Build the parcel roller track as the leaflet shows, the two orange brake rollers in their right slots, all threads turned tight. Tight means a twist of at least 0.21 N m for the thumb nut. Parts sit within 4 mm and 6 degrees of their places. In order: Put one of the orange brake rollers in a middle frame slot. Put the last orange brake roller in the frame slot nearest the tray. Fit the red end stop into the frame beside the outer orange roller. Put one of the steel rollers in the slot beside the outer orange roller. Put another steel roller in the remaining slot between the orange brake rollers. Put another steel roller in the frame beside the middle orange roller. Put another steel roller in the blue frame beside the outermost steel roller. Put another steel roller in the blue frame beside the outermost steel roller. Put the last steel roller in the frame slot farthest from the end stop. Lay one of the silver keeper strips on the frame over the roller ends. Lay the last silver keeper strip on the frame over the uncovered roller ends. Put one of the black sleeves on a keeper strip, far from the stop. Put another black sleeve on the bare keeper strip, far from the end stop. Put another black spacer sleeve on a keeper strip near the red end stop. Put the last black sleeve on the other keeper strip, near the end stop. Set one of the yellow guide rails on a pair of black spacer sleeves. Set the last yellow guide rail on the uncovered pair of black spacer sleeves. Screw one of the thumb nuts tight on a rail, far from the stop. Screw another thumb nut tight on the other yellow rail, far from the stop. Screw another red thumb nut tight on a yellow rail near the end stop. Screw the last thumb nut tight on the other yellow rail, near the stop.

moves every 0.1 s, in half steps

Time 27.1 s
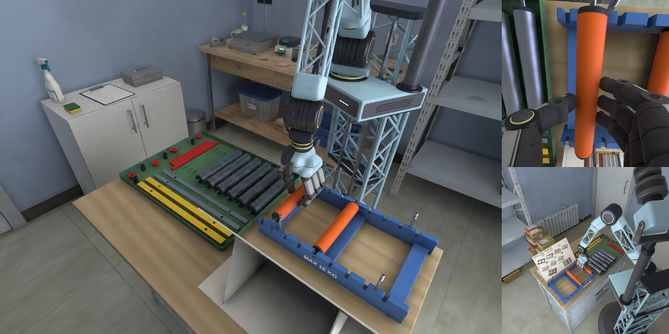C537 R535653419505600505576500435028t500476674i530528678m500527678r470527678e553483468

R498512500
R498516500
R498518500498500501500
R496518499
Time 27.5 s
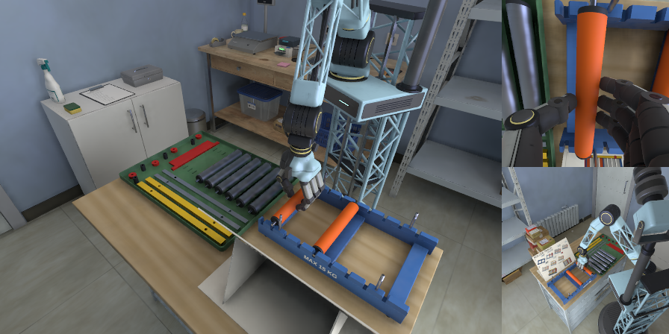C537 R534657419504600504576500435028t500476674i530528678m500527678r470527678e552485466

R500516500497500503500
R501518502494500507500
R503518503492500506500
R503518503495500505500
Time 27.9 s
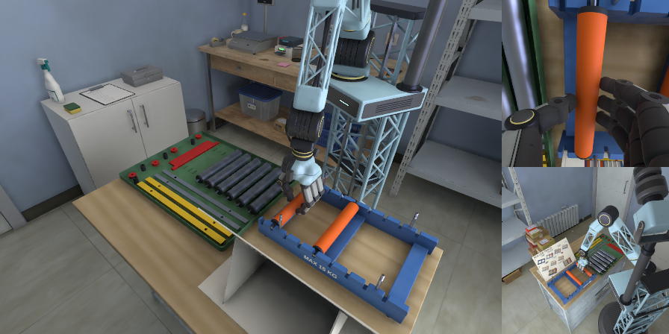C537 R534661419501600501576500435028t500476674i530528678m500528678r470527678e553487463

R501512502
hold
hold
hold
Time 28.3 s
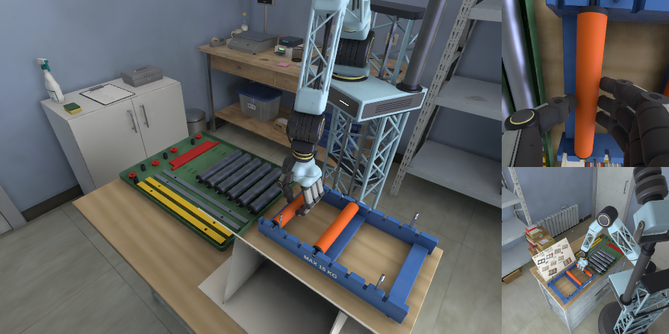C537 R534663419500600500576500435028t500476674i530528678m500527678r470527678e553488462

R500498500t500511496i500493498m500493498r500493498
Rt500501500i500499500m500499500r500499500
R500498502t500499500i500501500m500501500r500501500
hold
Rt500500499i500501500m500501500r500501500
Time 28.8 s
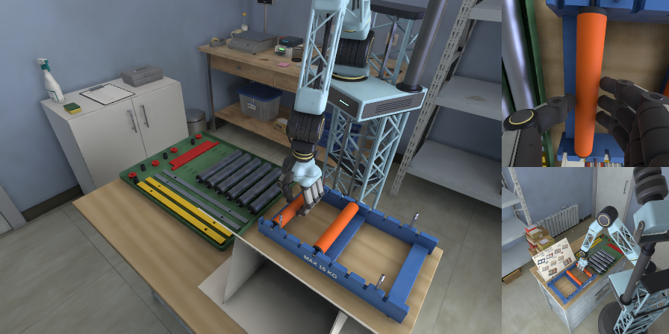C537 R534663419500600500576500435031t500474675i530529678m500529678r470529678e553488462

Rt500499500i500501500m500501500r500501500
Rt500499500i500501500m500501500r500501500
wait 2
R500498500t500496501
R500486500t500495501
R500468500
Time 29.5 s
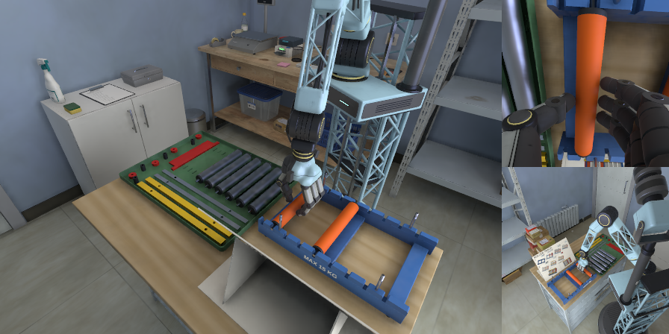C537 R534662419500600500576500435035t500471675i530530678m500530678r470530678e554487462

R500444500t500497501e521464532
R500424500t500498501e529452547
R492410508e526444562
R478402521e518442577
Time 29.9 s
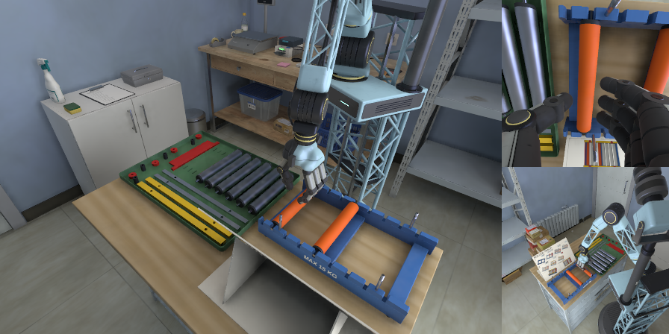C537 R534650419500600500576500435038t500468676i530530678m500530678r470530678e559477473

R452418544e501450577
R425452568500500498500e475470566
R407484584e457486555
R401498589
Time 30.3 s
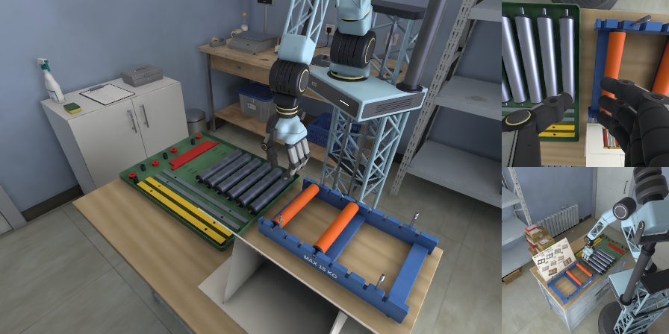C537 R519635433500600499576499435039t500468676i530530678m500530678r470530678e555470487

R405500590
R405498590500500500500
R403500589
R403500589500500500500
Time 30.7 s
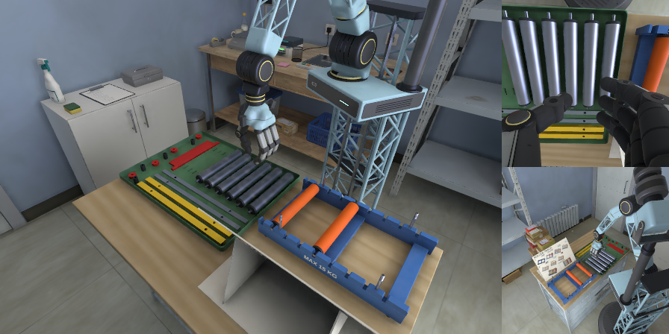C537 R501635450501600499576499435039t500468676i530530678m500530678r470530678e544470499

R404500587
R404500587500498500500e455510540
R404500587
R406500588
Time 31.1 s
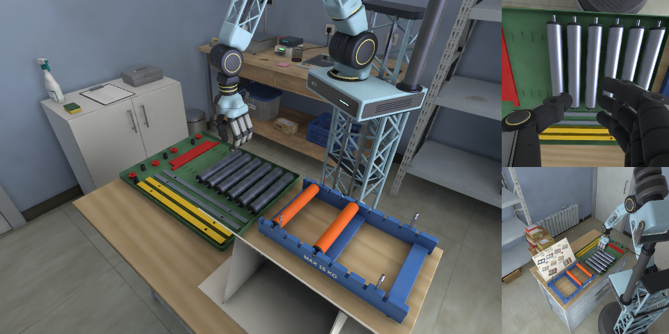C537 R480635469501600499577498436039t500468676i530530678m500530678r470530678e533472509

R403500589
R404500587500500500500
R404500587
R404500587
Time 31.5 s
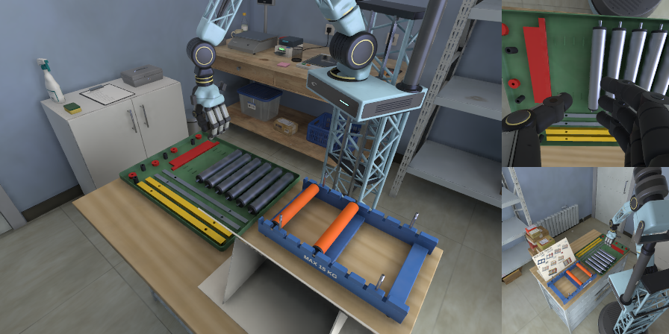C537 R456635490502600498577497436039t500468676i530530678m500530678r470530678e522476520

R406506586e453530538
R411518583500500500500e449536532
R428540564
R454566542
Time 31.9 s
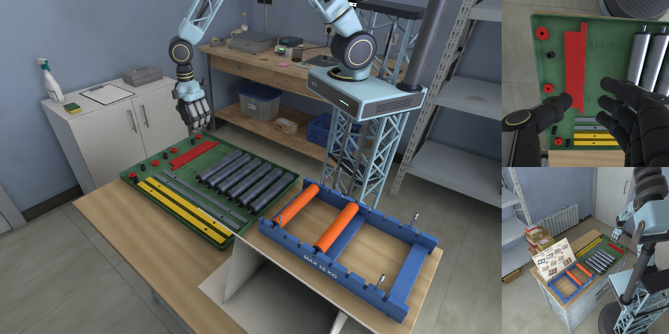C537 R437639507503600498577496436039t500468676i530530678m500530678r470530678e511484527

R479582519
R495584505
R500574498
R502558499
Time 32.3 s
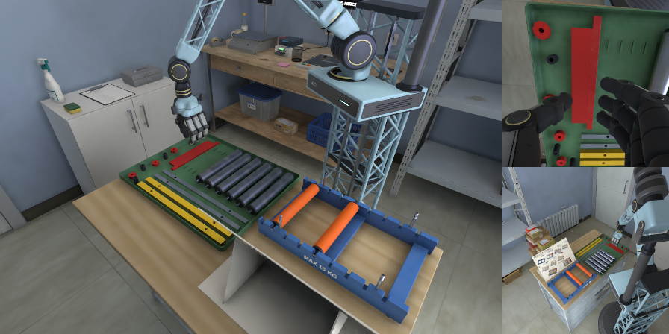C537 R434657510503600498577497436039t500468676i530530678m500530678r470530678e500495528

R502536499
R502516500
R500502500
hold
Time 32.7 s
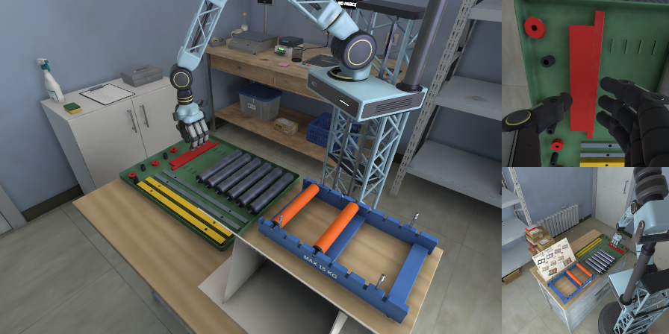C537 R435662510502600498577497436039t500468676i530530678m500530678r470530678e498498527

hold
hold
R500516498500498500500
R502534499
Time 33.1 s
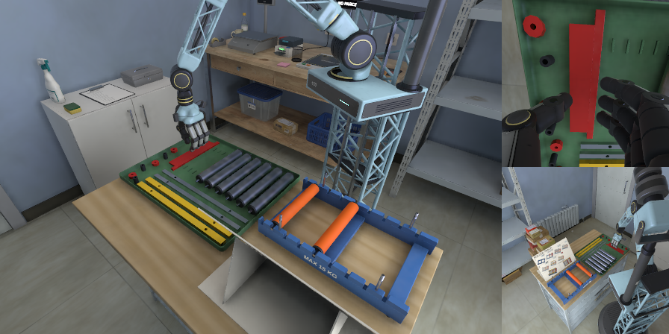C537 R435664510502600498578497437039t500468676i530530678m500530678r470530678e498499527

R502540499
R502534499
R500526500
R502524500
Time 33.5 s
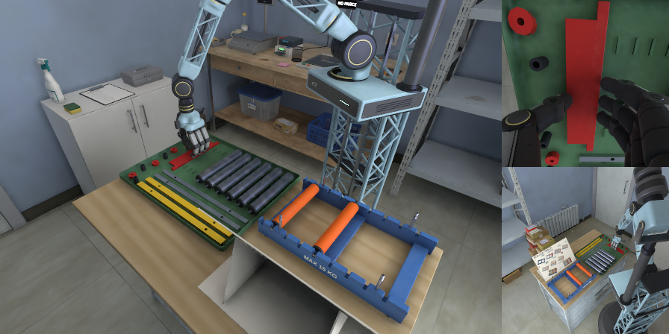C537 R435670509502600498578497437039t500468676i530530678m500530678r470530678e494504527

R502514500
Rt500499500
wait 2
R500502500
R500500500t500501500i500498500m500498500r500498500
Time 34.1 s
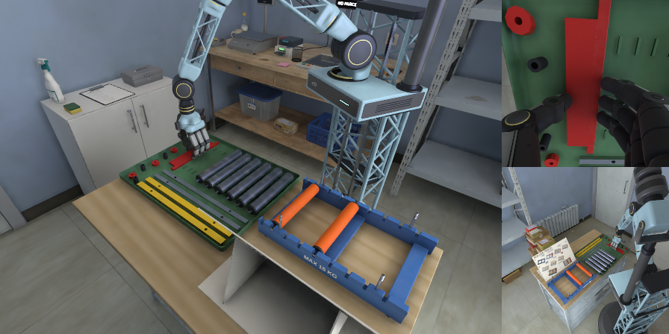C537 R435671509502600499578498437039t500468675i530530678m500530678r470530678e493504526

Rt500504500i500495500m500495500r500495500
hold
Rt500504500i500495500m500495500r500495500
Rt500504500i500495500m500495500r500495500
Rt500499500i500499500m500499500r500499500
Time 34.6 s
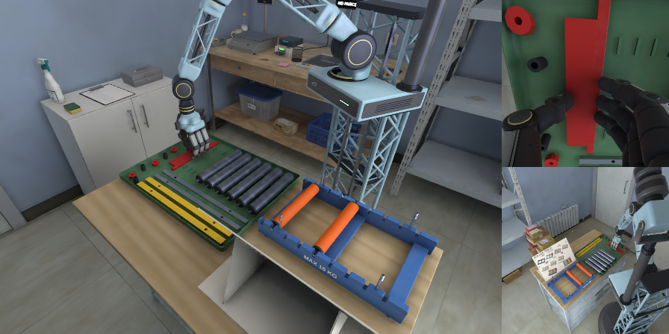C537 R435671509502600498578498437031t500471675i530526678m500526678r470526678e493504526

Rt500505499i500497499m500497499r500498499
Rt500510497i500495498m500495498r500495498
Rt500514495i500493497m500493497r500493497
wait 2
Rt500514496r500492498
Ri500492498m500492498
R500496500
R500480500e512486495
R500458500
R500440498
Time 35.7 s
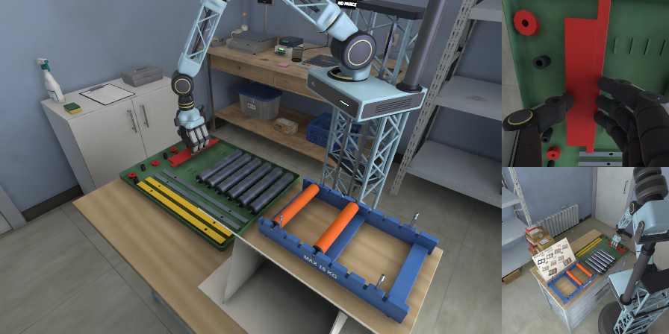C537 R435666509502600498578497437031t500471676i530525678m500525678r470525678e496501526

R502434500500504500500
R505444497500524500500
R511458490500544500500
R516478485500560498500
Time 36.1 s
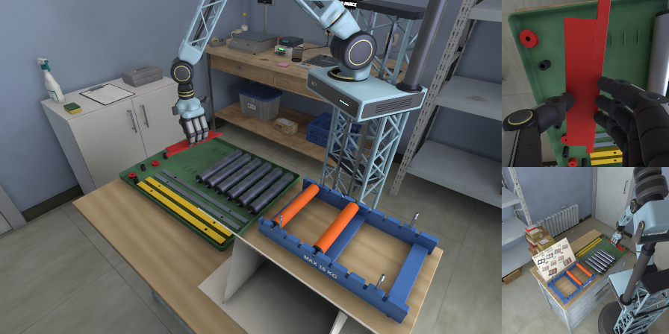C537 R437655508501600498561497421031t500471676i530525678m500525678r470525678e503493525

R518492486500570498500
R518498486500574500500
R518498484500574500500e519494449
R520498485500572500500
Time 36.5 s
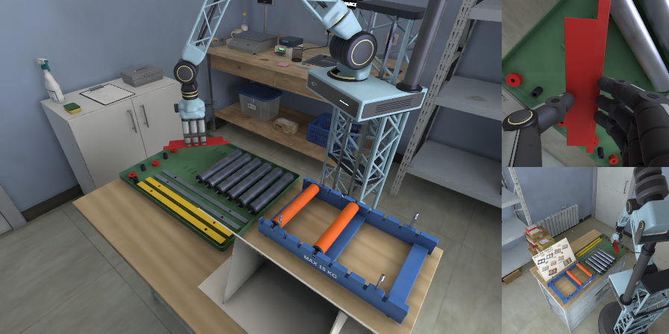C537 R441655505501600497509497400031t500471676i530525678m500525678r470525678e506491515

R518498484502572500500
R520498486502572500500
R520498485500572500500
R518498484501572496500
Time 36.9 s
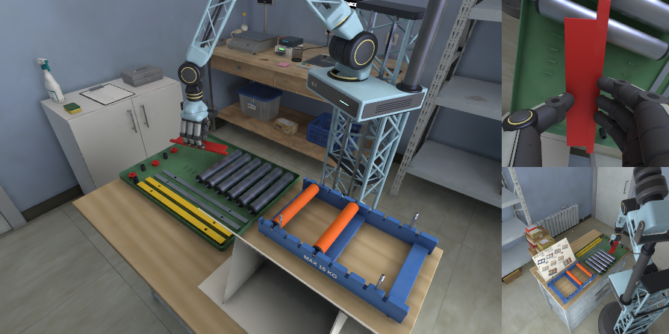C537 R444655502499600497462497408031t500471676i530525678m500525678r470525678e511490505

R518500486502572490500
R517500484504570484500e506522442
R516498485503570478500e500528444
R514498485504568474500e490534458
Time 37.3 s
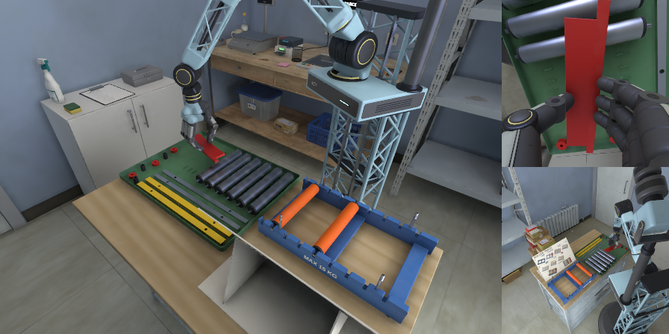C537 R449655498511599497416508447031t500471676i530525678m500525678r470525678e512494494

R514500487505568472500e482536473
R514500487503568472500e478536482
R514500487503568472500e476534490
R515500489503568472500e474534498
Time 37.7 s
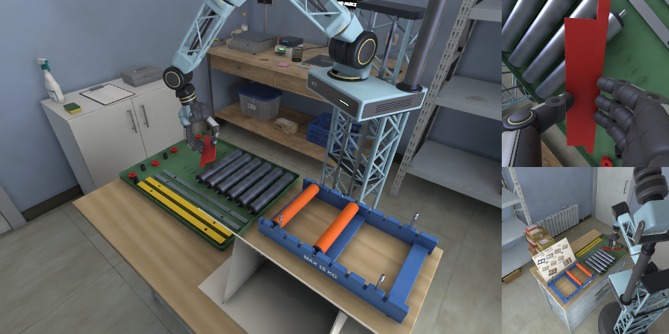C537 R452655495529595490404529496031t500471676i530525678m500525678r470525678e508502489

R515500489501568471500e474530504
R517500490501568471500e475526508
R517502490502566469500e472526514
R514508493497556464500e459538525
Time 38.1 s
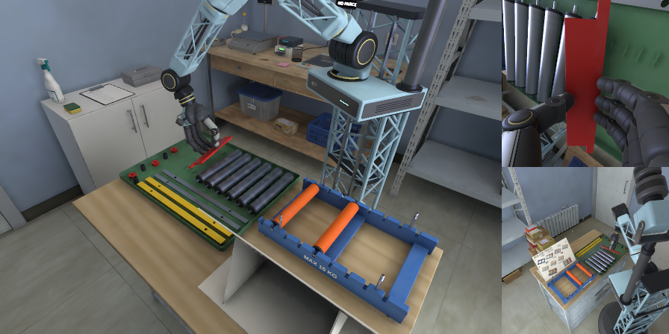C537 R456655492541587473423549541031t500471676i530525678m500525678r470525678e503508490

R509514496489544460500e445552540
R504524499479526460500e430572555
R500530502472510462500e425590561
R502534500473502468500e435588552
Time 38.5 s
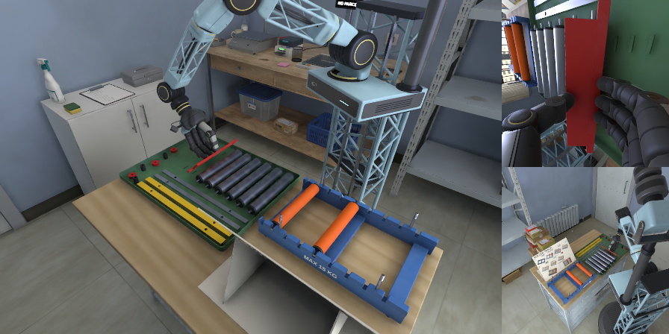C537 R457660491558568455448573543031t500471676i530526678m500526678r470526678e490522499

R507534498479500478500
R510530494488500489500
R510526494
R505514495498500500500
